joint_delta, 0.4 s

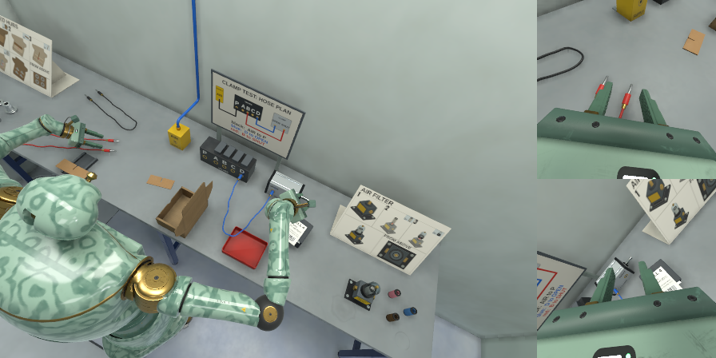R joints 78 79 -60 106 -152 79 51, 559 -510 1175, 74 -29 -60, -55 -78 -30, 42. L joints 49 74 -63 68 -54 60 -111, 507 482 937, 51 -58 -63, -80 -59 -10, 48. Torso joints 367. Base. Camera -12 -457 2064, 55 10 -83, 42 -89 17

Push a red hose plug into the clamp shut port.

L611468432401292689482500
